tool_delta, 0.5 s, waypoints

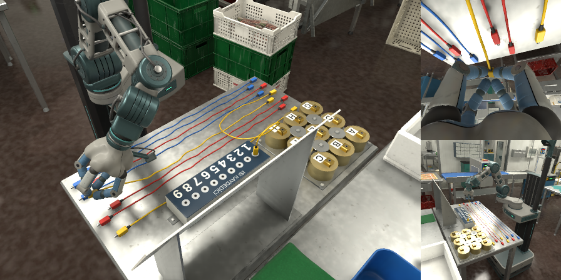R -295 637 470, -54 81 -21, -30 -42 -86, 16, tips 0 -21 156, 19 0 155, 0 14 153, -13 0 153. Base. Camera 717, 0 71 71, 100 1 0

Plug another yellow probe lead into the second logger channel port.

R517477384527539519484t500511494i484499492m500489494r510500494 B500500500
